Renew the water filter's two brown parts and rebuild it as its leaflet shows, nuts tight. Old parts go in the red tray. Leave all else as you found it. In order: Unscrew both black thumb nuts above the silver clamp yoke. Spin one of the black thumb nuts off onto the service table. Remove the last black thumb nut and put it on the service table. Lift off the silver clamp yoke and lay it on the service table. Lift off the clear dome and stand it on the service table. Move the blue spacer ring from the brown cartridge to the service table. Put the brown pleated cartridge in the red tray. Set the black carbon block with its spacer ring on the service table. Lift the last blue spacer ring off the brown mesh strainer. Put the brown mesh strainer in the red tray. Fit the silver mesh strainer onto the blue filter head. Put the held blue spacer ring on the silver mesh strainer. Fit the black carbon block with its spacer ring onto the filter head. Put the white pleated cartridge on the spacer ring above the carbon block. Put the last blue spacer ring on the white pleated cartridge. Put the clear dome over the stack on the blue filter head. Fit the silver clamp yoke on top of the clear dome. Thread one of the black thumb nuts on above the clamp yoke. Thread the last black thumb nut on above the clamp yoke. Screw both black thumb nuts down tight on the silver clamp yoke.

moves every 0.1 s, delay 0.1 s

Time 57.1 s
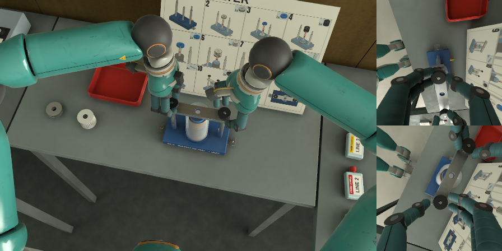C567 R524684334478597505481491598034t500474645i512525646m488525647e595641286 L494685341511599497530499595020t500519645i512483646m488482646e417624317

R498501501489555499500e494489501 L497499502494444501500e499493496
R499502501489556498500 L497499501493444501500e502487493
R499501501490556498500t500504500i500497500m500495500 L498499501494444501500t500482492
R499501500491556498500t500505500i500496500 L498498500494443501500t500483492i500516494
R499502500492552498500t500505500m500494500 L498498500494444501500t500488495i500513496m500513495
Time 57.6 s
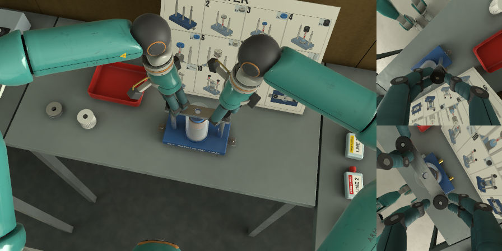C567 R524684334485599504574509566033t500475645i512525646m488524647e592635287 L493685341511599497434510574020t500517644i512480647m488480647e419617313

R499501501495533499500t500505500i500496500m500495500 L499498501494444501500t500496499i500505499m500505499
R499500500498512500500t500504500i500499500m500499499 L499498501494447501500t500501500i500499500m500499500
R499500500500502500500t500511496i500492498m500490497 L499498501497466500500t500502500i500498500m500498500
Rt500522490i500483494m500481493 Lt500503500i500498500m500497500
R500500500t500523489i500480493m500480492 L500500501500498500500t500504500i500497500m500496500
